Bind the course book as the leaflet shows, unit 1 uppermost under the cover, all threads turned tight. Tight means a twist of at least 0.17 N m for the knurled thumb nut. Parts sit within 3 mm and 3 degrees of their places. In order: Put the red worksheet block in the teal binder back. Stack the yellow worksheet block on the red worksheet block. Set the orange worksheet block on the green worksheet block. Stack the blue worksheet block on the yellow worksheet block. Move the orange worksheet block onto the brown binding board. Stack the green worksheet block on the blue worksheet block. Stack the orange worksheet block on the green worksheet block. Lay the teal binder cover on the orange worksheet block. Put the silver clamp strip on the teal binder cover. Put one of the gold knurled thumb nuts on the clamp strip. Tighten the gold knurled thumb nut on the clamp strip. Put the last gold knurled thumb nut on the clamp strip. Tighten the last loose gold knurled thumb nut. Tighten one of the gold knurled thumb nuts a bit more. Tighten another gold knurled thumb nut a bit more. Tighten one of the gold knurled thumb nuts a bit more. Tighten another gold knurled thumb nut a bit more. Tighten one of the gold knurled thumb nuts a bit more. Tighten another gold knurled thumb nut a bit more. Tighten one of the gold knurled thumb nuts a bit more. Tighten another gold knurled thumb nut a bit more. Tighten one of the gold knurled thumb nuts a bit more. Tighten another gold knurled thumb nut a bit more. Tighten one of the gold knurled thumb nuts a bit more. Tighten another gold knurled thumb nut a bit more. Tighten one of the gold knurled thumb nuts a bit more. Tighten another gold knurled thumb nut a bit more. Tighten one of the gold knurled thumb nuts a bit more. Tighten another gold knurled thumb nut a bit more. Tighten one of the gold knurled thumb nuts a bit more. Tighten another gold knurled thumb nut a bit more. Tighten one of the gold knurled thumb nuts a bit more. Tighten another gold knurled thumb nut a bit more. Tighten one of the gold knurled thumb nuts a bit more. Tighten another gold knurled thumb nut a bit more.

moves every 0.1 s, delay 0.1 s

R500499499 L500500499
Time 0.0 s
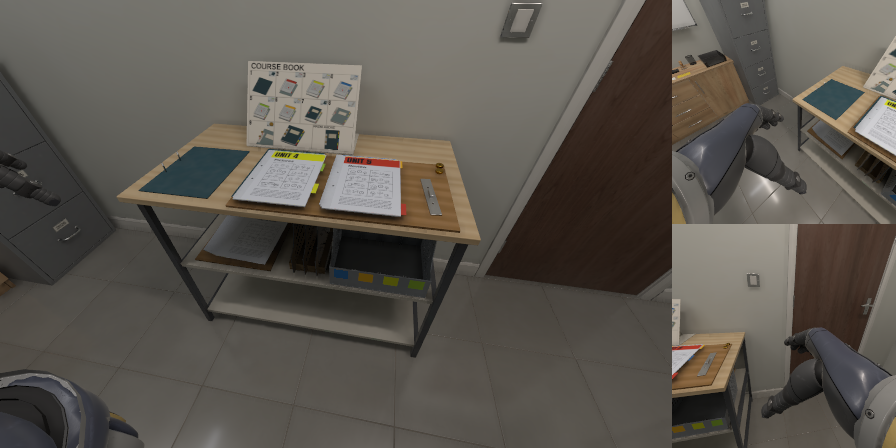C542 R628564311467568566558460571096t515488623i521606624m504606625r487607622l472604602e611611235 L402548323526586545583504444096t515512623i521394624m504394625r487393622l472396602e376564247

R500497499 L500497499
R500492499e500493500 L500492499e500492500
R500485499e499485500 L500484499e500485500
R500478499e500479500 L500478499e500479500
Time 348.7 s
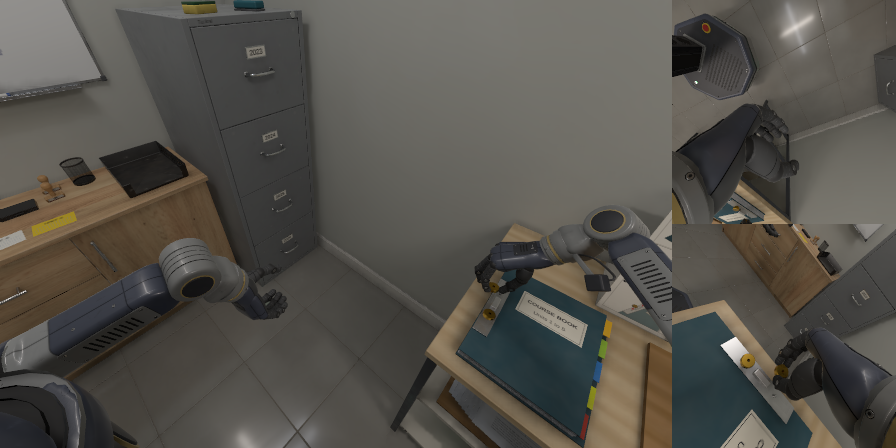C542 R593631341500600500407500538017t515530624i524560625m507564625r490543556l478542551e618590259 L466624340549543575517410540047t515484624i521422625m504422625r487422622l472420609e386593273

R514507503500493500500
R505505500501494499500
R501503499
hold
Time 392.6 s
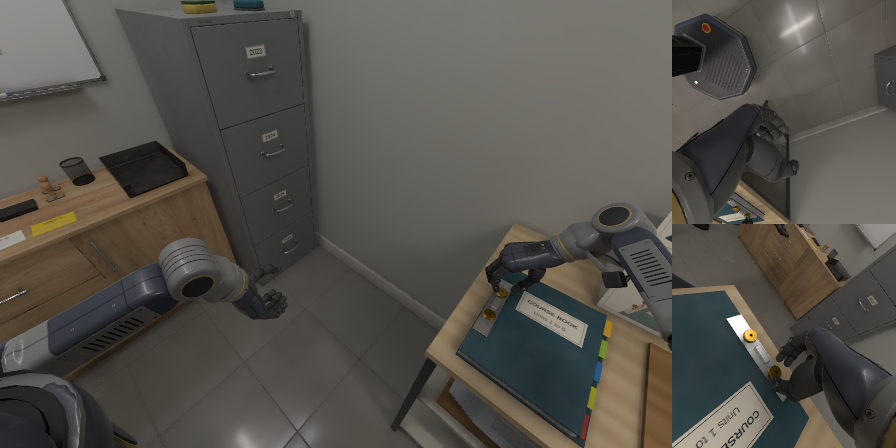C542 R600634343500600500405500530024t515527624i524566626m506567625r490540566l479539559e615589264 L466624340549543575517410540047t515484624i521422625m504422625r487422622l472420609e386593272

hold
hold
R500504499500495500500
R500508499500490500500
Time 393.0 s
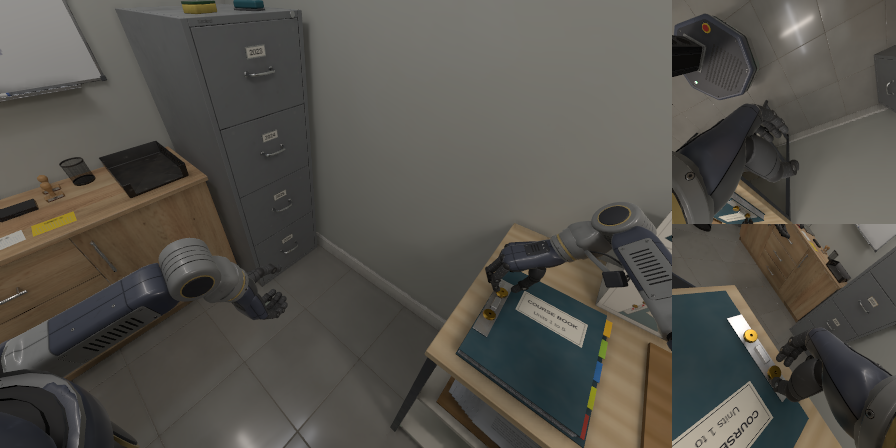C542 R601635343500600500404500526024t515527624i524567625m506567625r490540566l479539559e615589265 L466624340549543575517410540047t515484624i521422625m504422625r487422622l472420609e386593272

R499509499500492500500
R500508499
R500505498
hold
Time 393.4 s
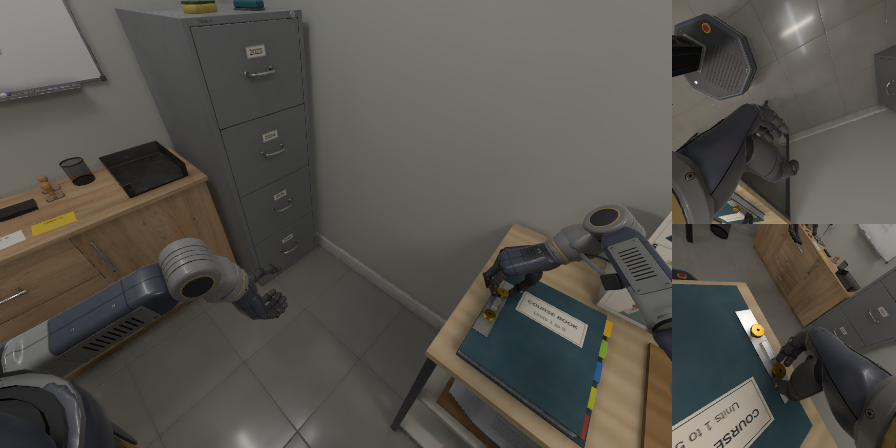C542 R601638343500600500402500519024t515527624i524567625m506567625r490540566l479539559e613589267 L467624340549543575517410540047t515484624i521422625m504422625r487422622l472420609e386593272

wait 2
Rt500504500i500495500m500495500
hold
Ri500495500m500495500
Rt500498500i500496500m500501500
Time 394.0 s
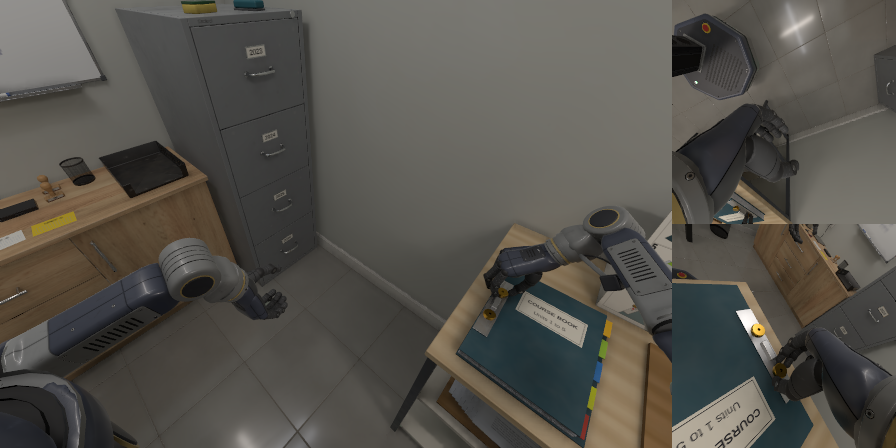C542 R601638343500600500402500520020t515528624i524564626m506564626r490540566l479539559e613589267 L466624340549543575517410540047t515484624i521422625m504422625r487422622l472420609e386593272

Rt501513497i499493498m500494498r500500499l500500499
Rt502527490i498487495m499487494r500500497l500500497
Rt504536484i497483492m499482491l501500497
Ri497483493r500500497
Ri497482493r500500497l501501498
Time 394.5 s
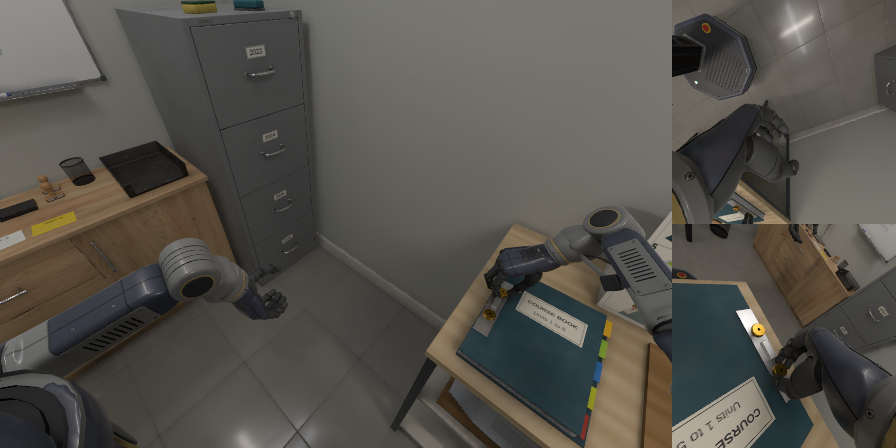C542 R601638343500600500402500520015t516531624i524562625m506562625r490540563l479539557e613589267 L466624340549543575517410540047t515484624i521422625m504422625r487422622l472420609e386593272

Rl500500498
R499499499r500500497l500500498
Rt502532485l500500498
Rt502531486i496483493m500484492r500501497l500501498
hold
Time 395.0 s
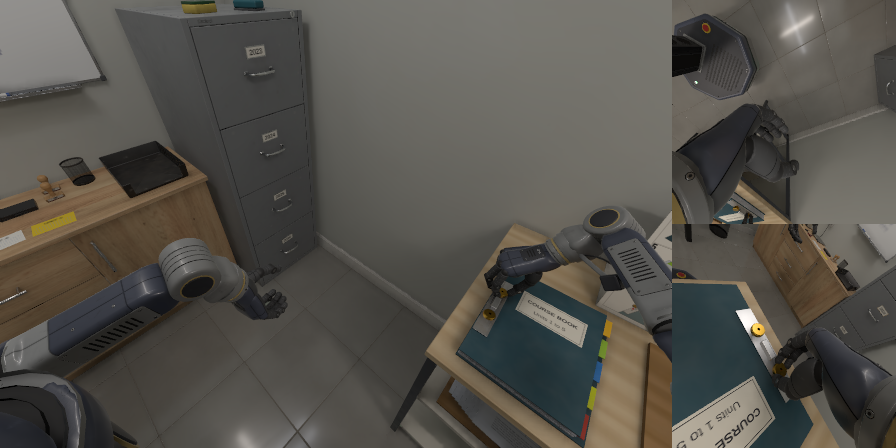C542 R601638343500600500402500520015t517532624i525561625m506562625r490540559l479540554e613589267 L466624340549543575517410540047t515484624i521422625m504422625r487422622l472420609e386593272

R499499499500510499500t501530487i496484494m499484493l500501498
R499500499500530499500t501527489i497486495m499486494r500501498e510514470
R500500499501544500500t500521493i498489497m499489496
R500500499501548500500t503522492i498488496r499501499l500501499e508519458
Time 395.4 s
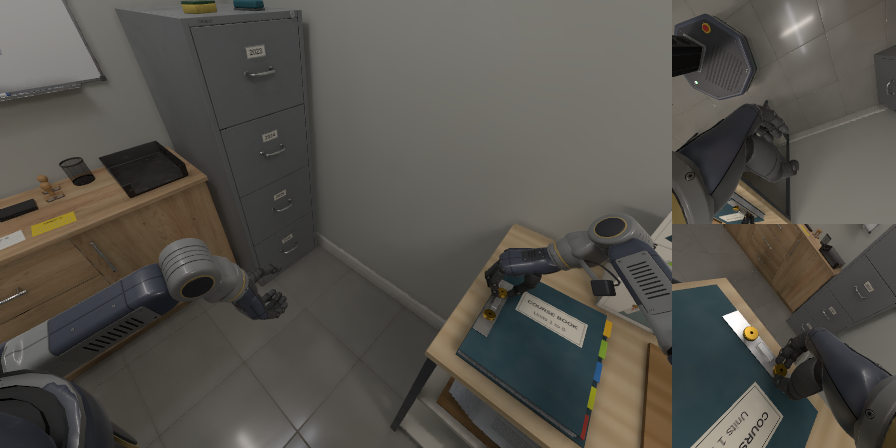C542 R601638343501600500417501555016t512531624i524561625m506563625r490541556l478541551e617595256 L467624340550543575517410540047t515484624i521422625m504422625r487422622l472420609e386593273

R500501500500548500500r499502499
R501501500500547500500t507524491i498488496m499486494
R501500500501547500500t508528489i498486495m499484493
R501500499501547500500t508529489
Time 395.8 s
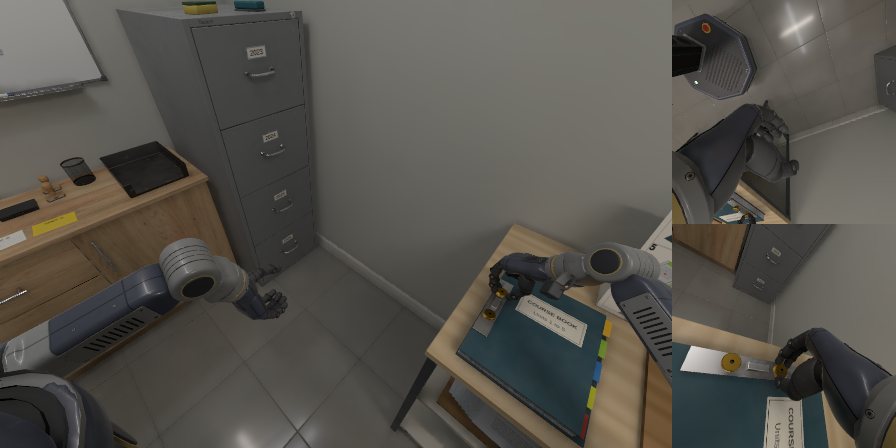C542 R600638343501600500473501596015t512531623i525560625m506563625r490543556l478542551e618601243 L467625340550543575517410540047t515484624i521422625m504422625r487422622l472420609e386593273

R501500499501539501500e497507497
R501500500500522500500t508523492i497489496m500486494
Rt509520493i497491496m500488494
R501500499500501500500t510523492i497490496m499487494
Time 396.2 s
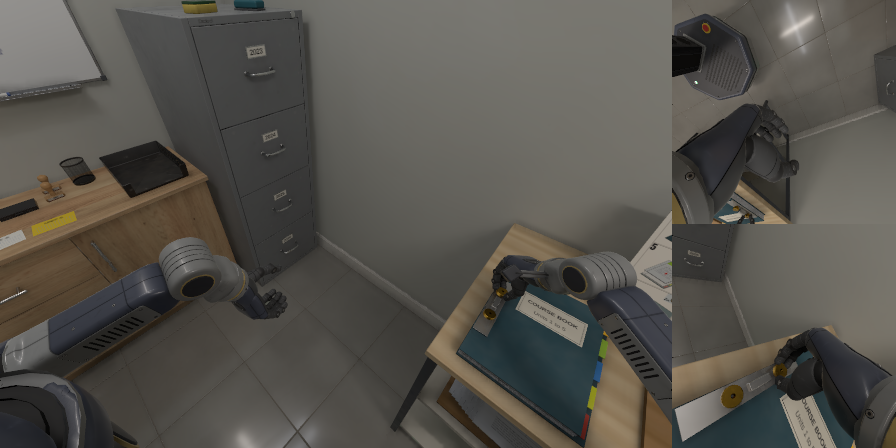C542 R600638343500600500509500600015t511531624i525560625m506563626r490543556l478542551e617603242 L467624340549543575517410540047t515484624i521422625m504422625r487422622l472420609e386593273

R501500499t510526490i496488495m499485493
Rt506516496i498493498m500491497
Rt500503500i500498500m501499500
Rt499499500i501501500m500501500
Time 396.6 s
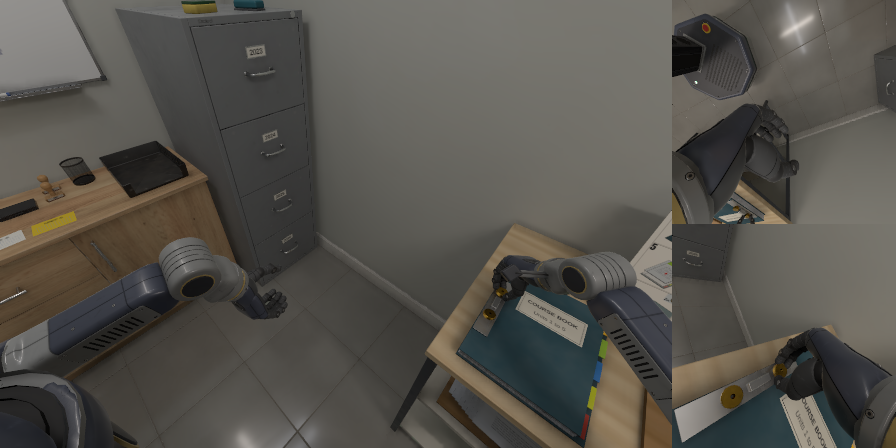C542 R600638343500600500508500600016t512531624i524561625m507563625r490543556l478542551e617603242 L467624340549543575517410540047t515484624i521422625m504422625r487422622l472420609e386593273

Rt499498500i500502500m500503500
Rt500497499i500503499m500503499
Rm500503500
Ri500502500
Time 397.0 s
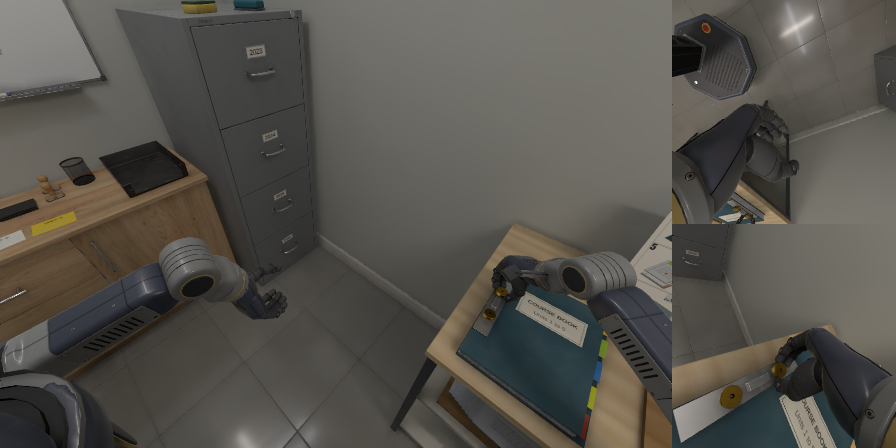C542 R601638343500600500509500600022t511528624i525564625m507566625r490543556l478542551e616603242 L467624340549543575517410540047t515484624i521422625m504422625r487422622l472420609e386593273

hold
R499498499t501500500r500499502l500499501
R499494499t502500501i499501500r501496503l501497503
R499490498500496500500t503500501r500499505l500499504
R496489496500487500500m500499500r500499504l501499506
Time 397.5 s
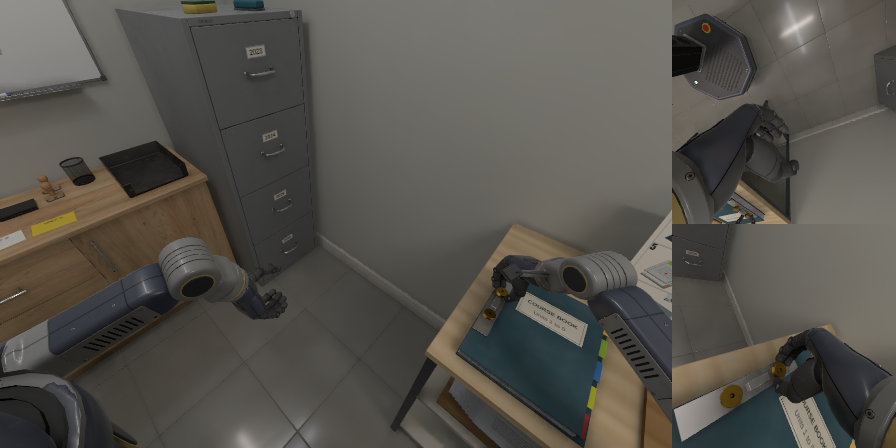C542 R601637343500600500509500600025t512527624i525566625m507567626r490541557l478541552e617602242 L467624340549543575517410540047t515484624i521422625m504422625r487422622l472420609e386593273

R493490492500477500500r500501505l501499505
R490494488500466500500
R489498486500459500500r500500503l500500502
R488499487500456500500r500500502
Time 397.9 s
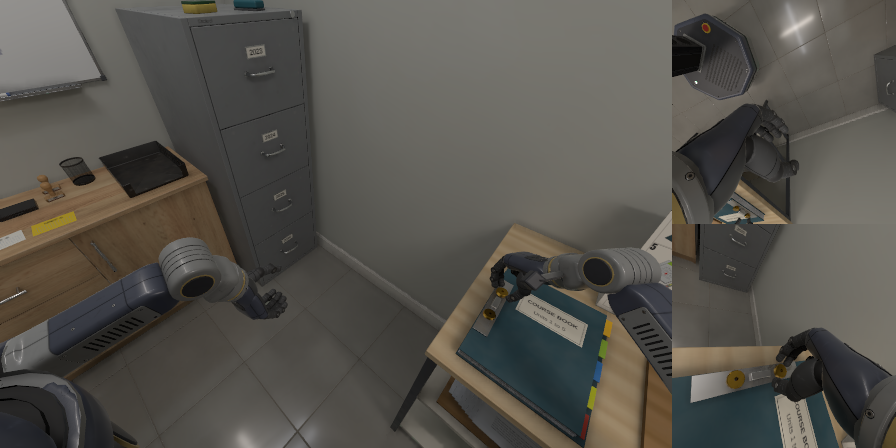C542 R597634339501600500468500595025t515527624i524566625m507567626r490541564l479539558e619599241 L467624340549543575517410540047t515484624i521422625m504422625r487422622l472420609e386593273

R487500487500455500500l500500501e502490515
R487500486500455501500r500499501
R487499486500456501500
R487499486500456500500
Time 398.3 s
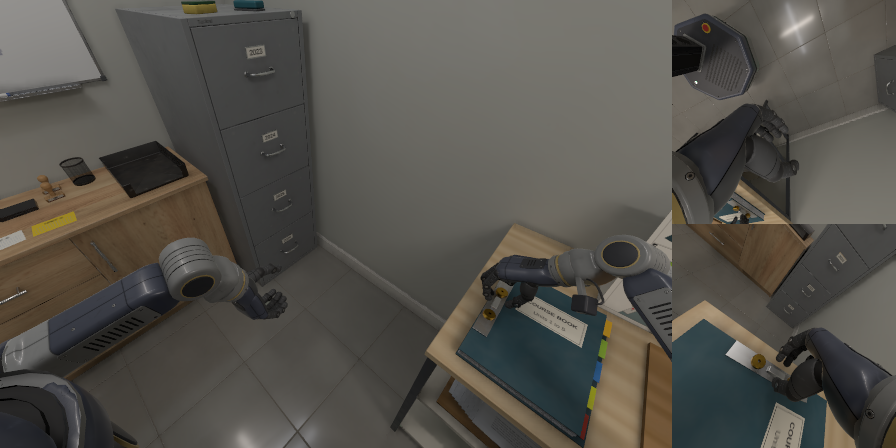C542 R592634334500600500421500561025t515527624i524566625m507566626r490541565l479539559e619597246 L467624340549543575517410540047t515484624i521422625m504422625r487422622l472420609e386593273

R488500487499459500500e497486527
R490499490499468500500
R494499493500479500500
R497500496500490500500
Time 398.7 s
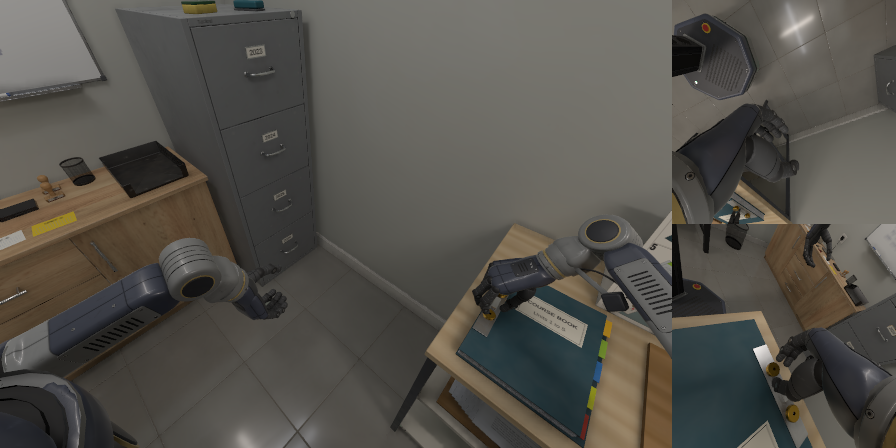C542 R587634329500600500400500507025t515527624i524566625m507566626r490540566l479539560e618592256 L466624340549543575517410540047t515484624i521422625m504422625r487422622l472420609e386593272

hold
hold
R500504499500495499500
R500509499500490499500
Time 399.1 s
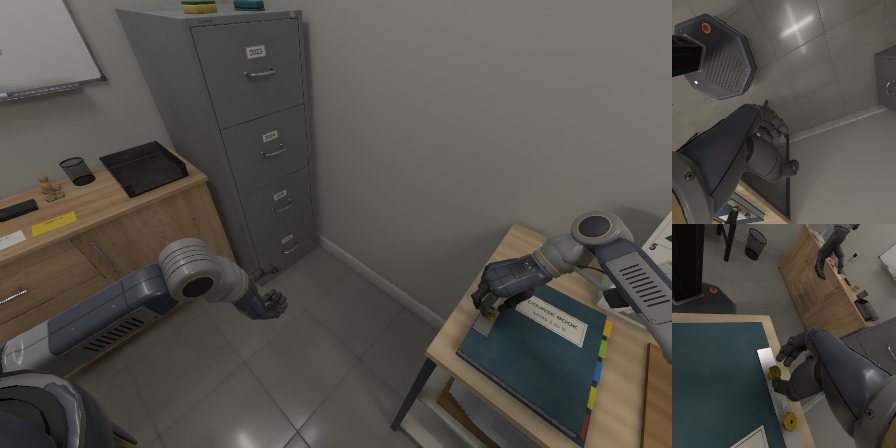C542 R587634329500600500400500497025t515527624i524566625m507566626r490540566l479539560e617592259 L466624340549543575517410540047t515484624i521422625m504422625r487422622l472420609e386593272

R500510499500493500500
R500508499500497500500
R500504499
hold
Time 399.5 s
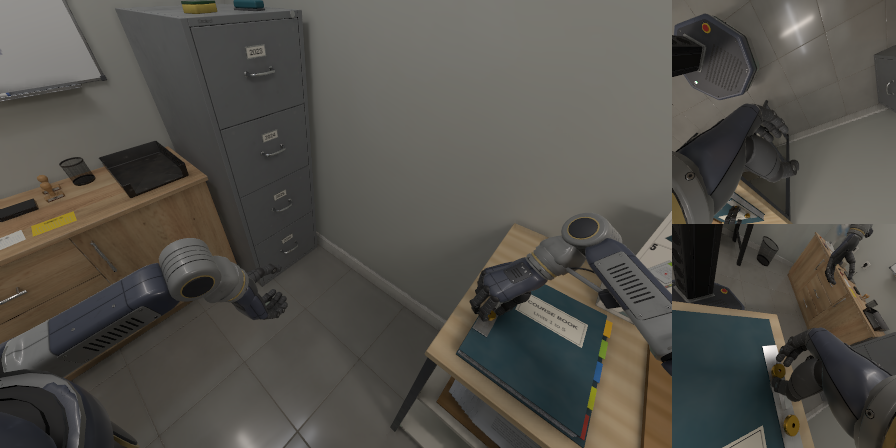C542 R587638328500600500401500488025t515527624i524566625m507566626r490540566l479539560e616592260 L467624340549543575517410540047t515484624i521422625m504422625r487422622l472420609e386593272

hold
Rt500504500i499497500m500495500
Rt500505500i499496500m500494500
Rt500505500i500496500m500494499
Rt500499500i500496500m500499499
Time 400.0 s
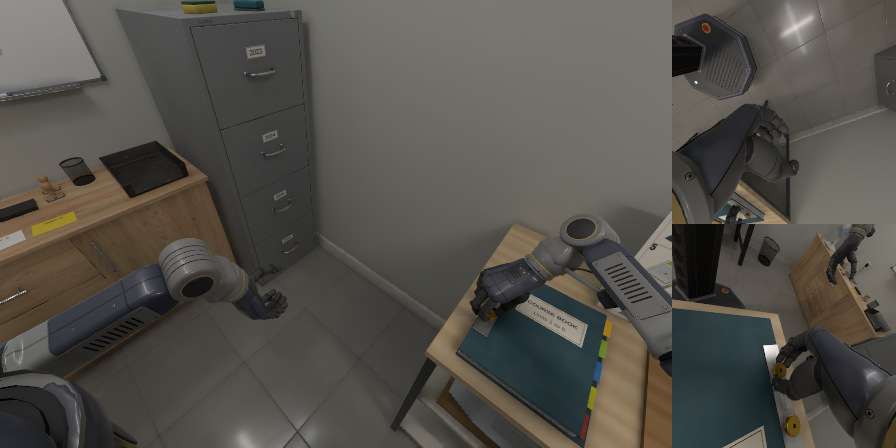C542 R587638329500600500401500488019t515529625i524563625m507563626r490540566l479539560e616592260 L467624340549543575517410540047t515484624i521422625m504422625r487422622l472420609e386593272

Rt501508498i500498499m499495498
Rt502522492i498492497m499489495r500501498l500500498
Rt504533487i498487495m499484493r500500497l501500497
Rt503526490i498489496m500487494r500500497
Rr500500497l501501497
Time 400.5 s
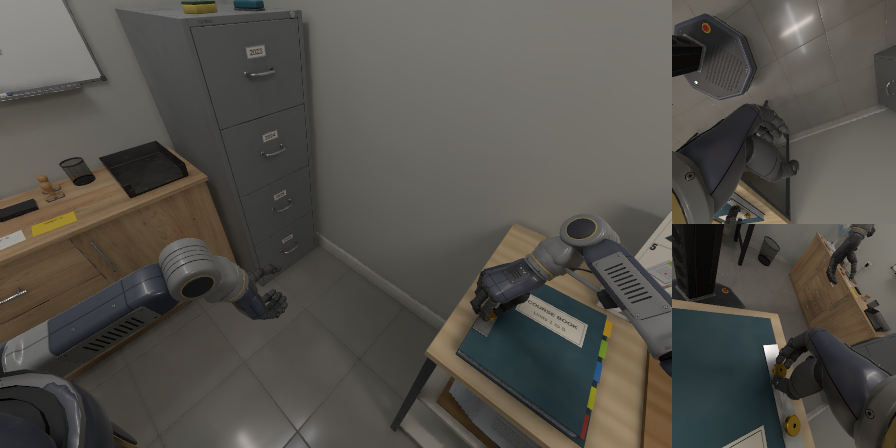C542 R587638329501600500401501488016t515531624i524562625m506562625r490540564l479539558e616592260 L466624340549543575517410540047t515484624i521422625m504422625r487422622l472420609e386593272

Rt502524491r500500497
R499500498r500500497l500500498
Rr500500497l500500498
Rt502526490i498489496m499486494l500500498
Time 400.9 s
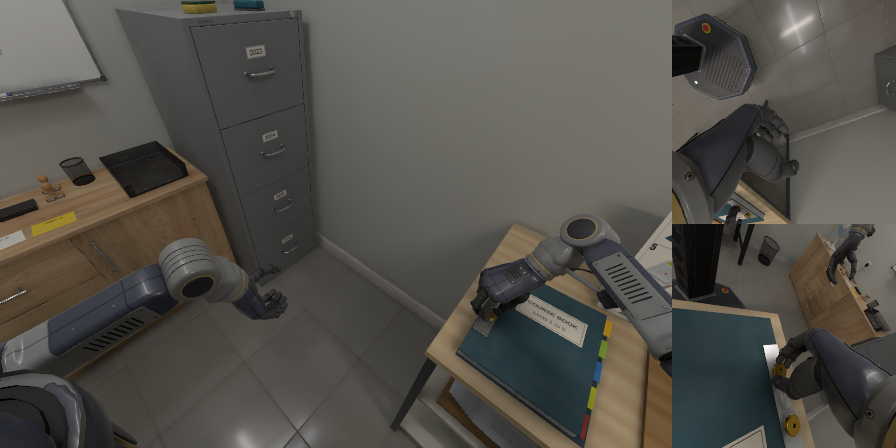C542 R587638329501600500401501488016t515531624i523562625m507562625r490540559l479540554e616592260 L466624340549543575517410540047t515484624i521422625m504422625r487422622l472420609e386593272

Rt503529488i498487495m499485493r500501498l500501498
R499500499500503500500t503532486i498486495m498483492l500501498
R500500498500520500500t504533485i498485495r500501498e505507482
R500500498500539501500m499483492r499501499l500501499
R499500498500547501500r499501499
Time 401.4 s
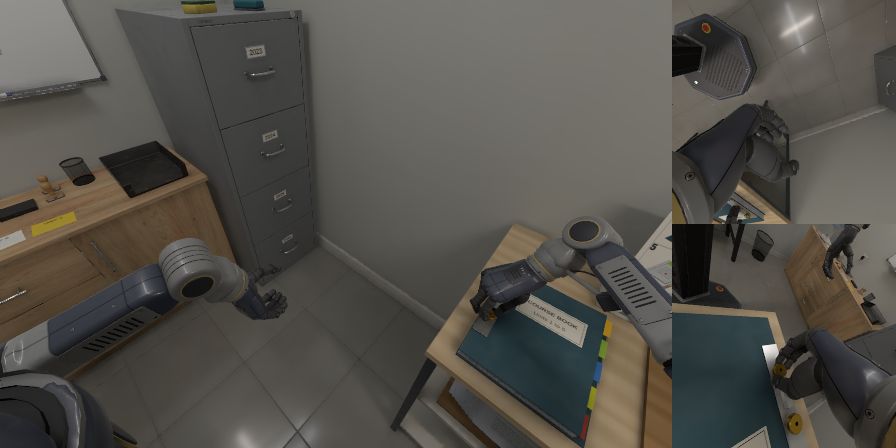C542 R587638328501600500400501500015t515531624i524562625m505561625r490541557l478541552e617594257 L466624340549543575517410540047t515484624i521422625m504422625r487422622l472420609e386593272

R499501499500549500500t504531486i497485494r499501499e501519458
R499501499500549500500
R499501498501549500500t504530488i497486495m500484493r500501499
R500501498500549500500t504529488i498487495m500485493
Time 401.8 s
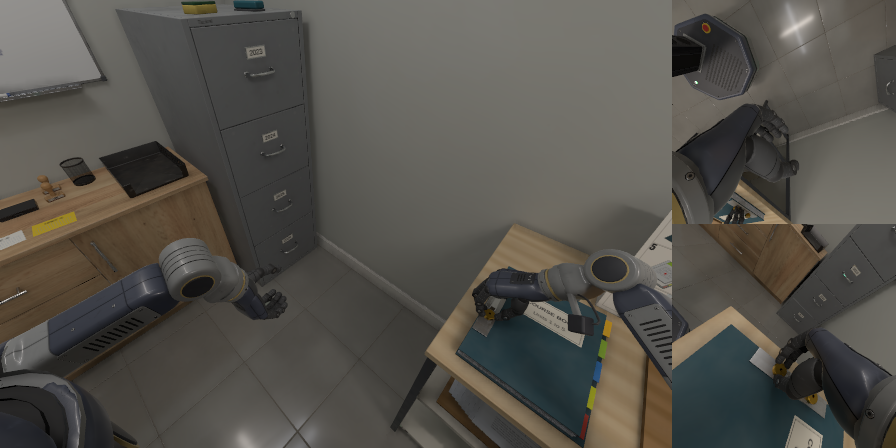C542 R587638329500600499425501566015t514532624i524562625m506562625r490542556l478542551e618602240 L466624340549543575517410540047t515484624i521422625m504422625r487422622l472420609e386593273

R500501499500545500500
R500501499501528500500t506527489e495508492
R500501499501511500500i498488496
hold
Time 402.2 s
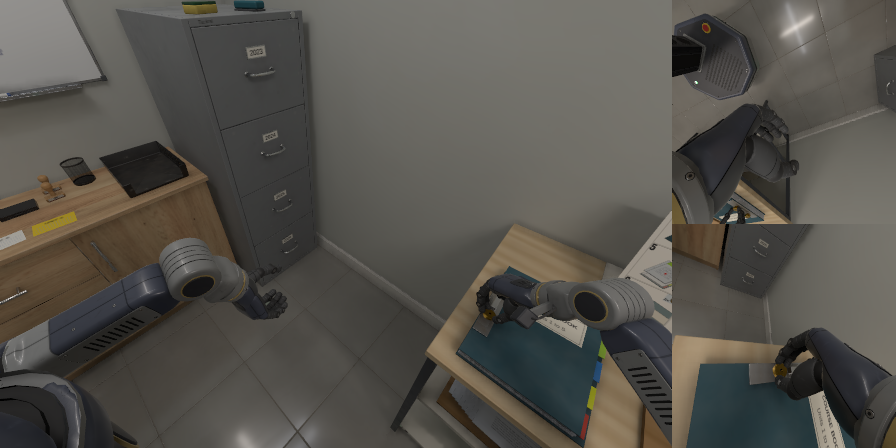C542 R587638329500600500476500597015t511532624i524561625m508563626r490543556l478542551e615607232 L467624340550543575517410540047t515484624i521422625m504422625r487422622l472420609e386593273

Rt508526490i497489496
Rt507520493i498492497m498487494
Rt502507498i499497499m499496498
Rt499499500i501500500m500501500
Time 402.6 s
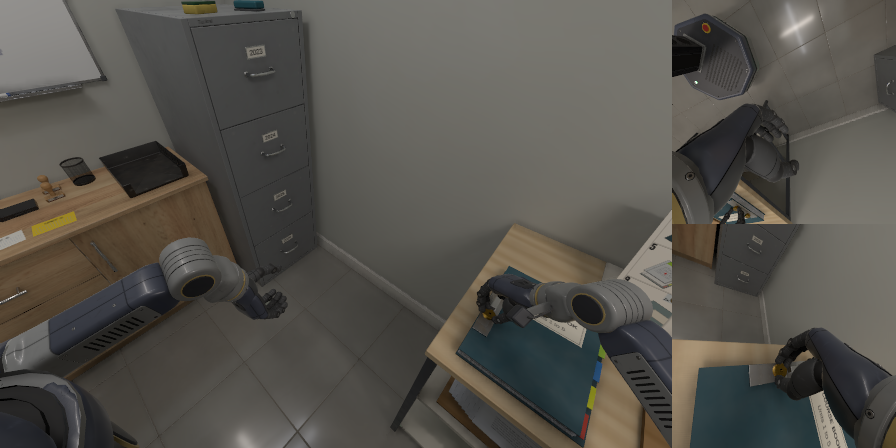C542 R587638329500600500478499598016t512531624i524561625m507563626r490543556l478542551e615607231 L467624340549543575517410540047t515484624i521422625m504422625r487422622l472420609e386593273

Rt499498500i500502500m501502500
Rt500497500i500503500m501503500
Rt500497500i500504500m501503500
Rm500503500
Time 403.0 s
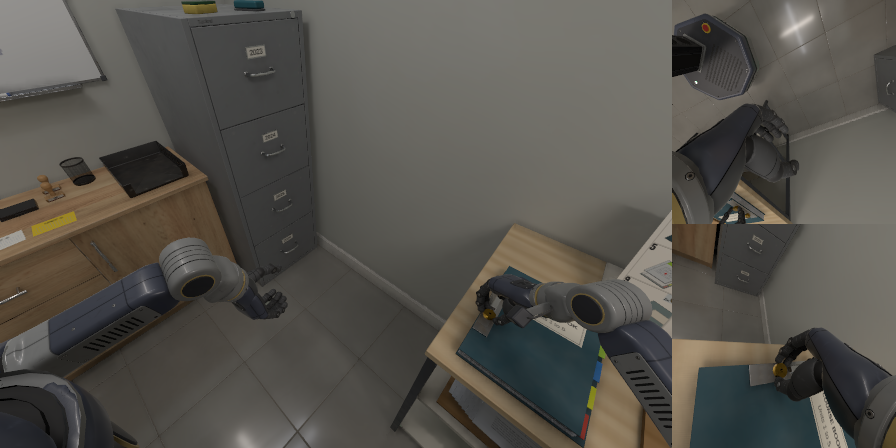C542 R587638329500600500478500598021t511529624i525564625m508566626r490543556l478542551e615607231 L467624340549543575517410540047t515484624i521422625m504422625r487422622l472420609e386593273

Rt501499500i500501500r500500501l500500501
R500499499500498500500t501499500i500499500
R500499499500488500500
R500499499500476500500r500499501l500499501
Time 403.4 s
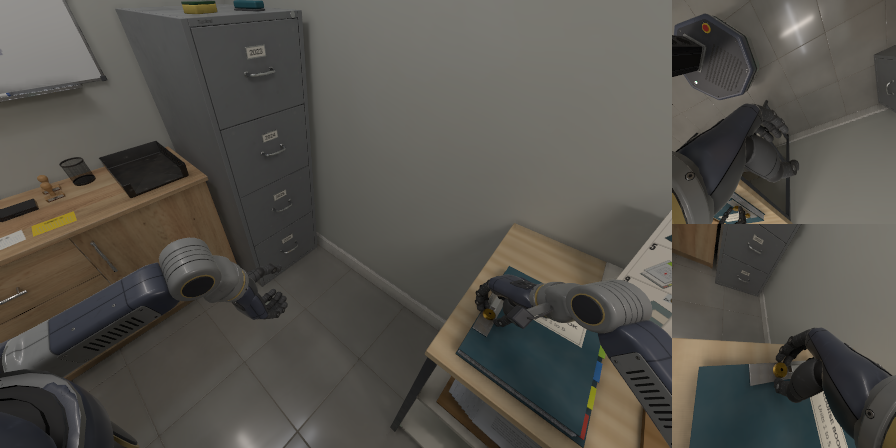C542 R587638328500600500474500597025t512527624i525565625m508569626r490542557l478542552e615607232 L467624340549543575517410540047t515484624i521422625m504422625r487422622l472420609e386593273

R500499500500465500500t501500500i499500500m499499500r500499502l501498503
R500499500500459500500t502500500i499501500l501499502
R500499499500456500500r500500502
R500499499500456500500r500500502l500500502
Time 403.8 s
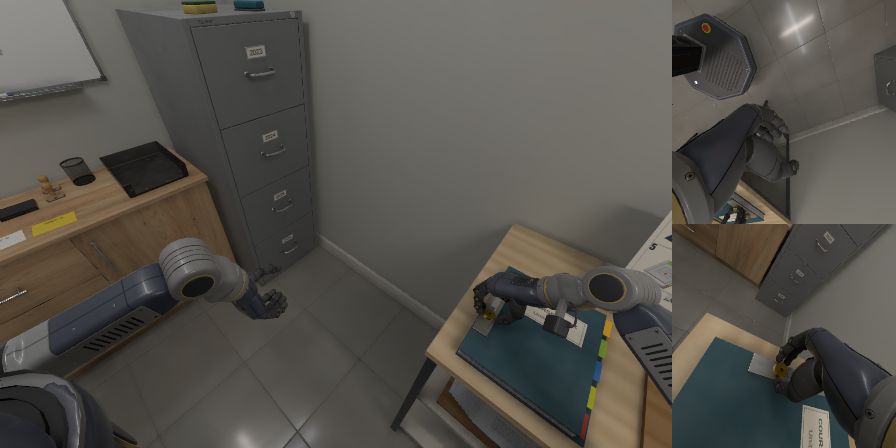C542 R587638329500600500435501576025t513526624i524565625m507568626r490541559l478540554e618602237 L467624340549543575517410540047t515484624i521422625m504422625r487422622l472420609e386593273

R499499500500456500500t501500501m500499500e501482537
R499499500500457500500r500500502
R500499500501461500500t501500500i500501500r500500502l500500502
R500499499501467501500r500500502
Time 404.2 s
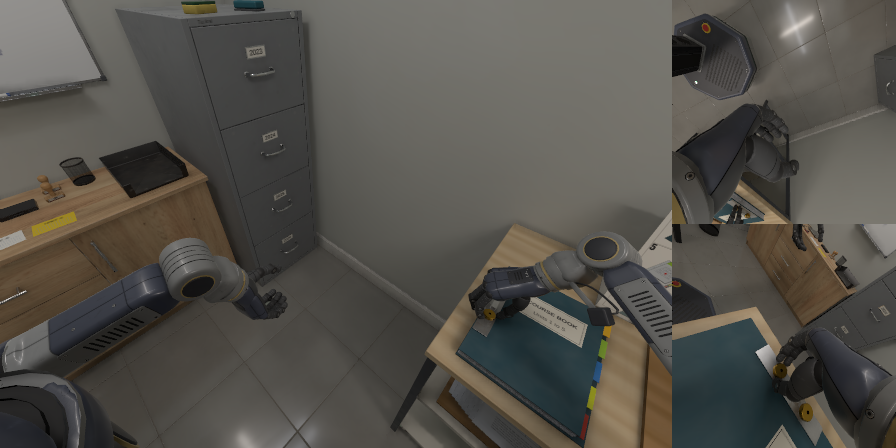C542 R587638329500600500402501519025t514526624i524566625m507567626r490541561l478540556e618595252 L466624340549543575517410540047t515484624i521422625m504422625r487422622l472420609e386593273

R500499499500481500500r500500502e497489519
R500499499r500500502l501500502
R500500498500499500500r500500502
R500499499500500500500
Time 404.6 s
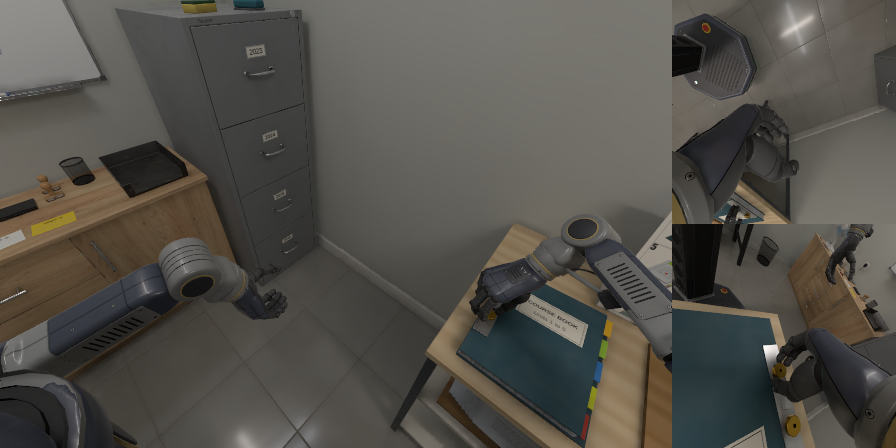C542 R587638328500600500401500488025t514526624i524567625m507567626r490541564l478540558e617591260 L466624340549543575517410540047t515484624i521422625m504422625r487422622l472420609e386593272

Rr500499501l500499501
Rt501503500i500497500m500495499r500499501
Rt501509500i500491500m500494499r500499501
Ri500494501m500494500
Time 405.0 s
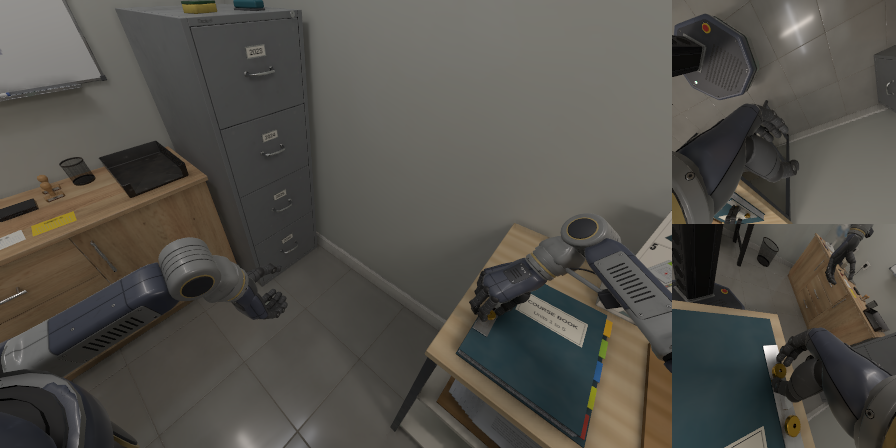C542 R587638329500600500401500488022t515528624i524565625m507564625r490541565l478539560e617591260 L467624340549543575517410540047t515484624i521422625m504422625r487422622l472420609e386593273

Rt500498500i500498500m499500500
Rt501513496i498495498m499493497r500500499l501500499
Rt503526490i498489495m499487493r500500497l501500497
R500500499t503530488i498487495m499486493
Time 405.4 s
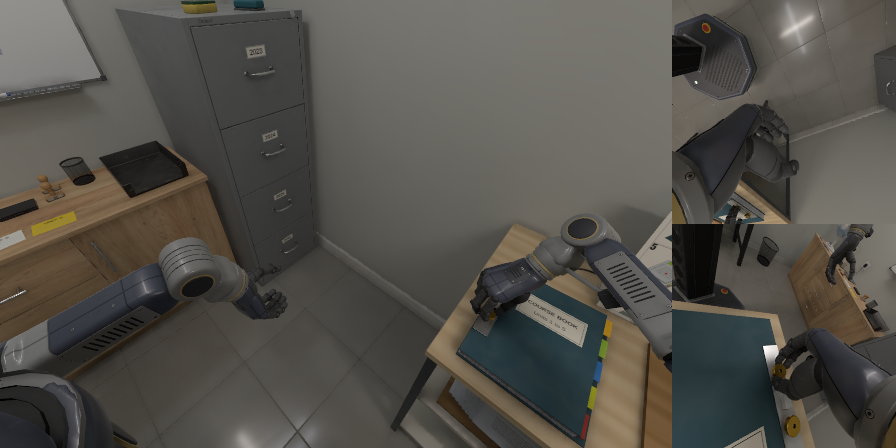C542 R587638329500600500401500488017t515530624i524562625m506562625r490540565l479539559e617591260 L467624340549543575517410540047t515484624i521422625m504422625r487422622l472420609e386593273

Rt503529488i498487495r500500497l501500497
Rt503531487i497486495m500484493r500500497l501501497
Rt503532486i497484494m500483493
Rt502525489i498489496m500485493r500500497l500500498
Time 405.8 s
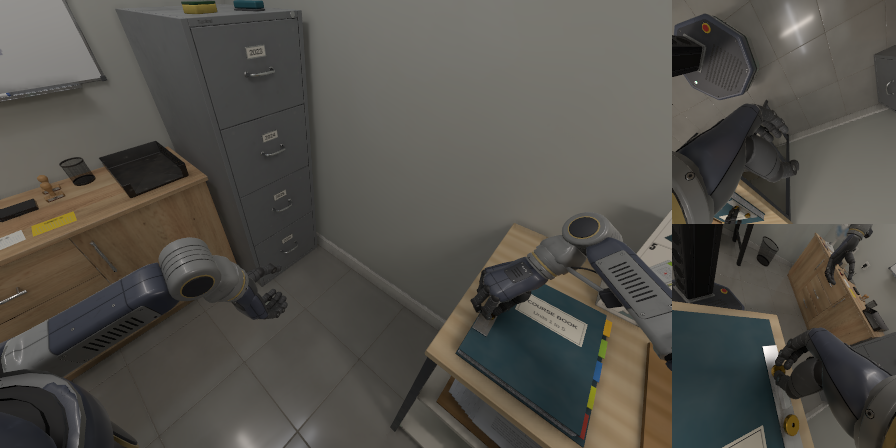C542 R587637329500600500401500488008t516537622i524558624m505561625r490540561l479539555e617591260 L467624340549543575517410540047t515484624i521422625m504422625r487422622l472420609e386593273

Rt503526488l500500498
R500504499500503500500t503525489r500501497l500500498
R500504499500519500500t502523490i498491496m500487493l500501498
R500505499500536500500t502521491i498492497m500488494
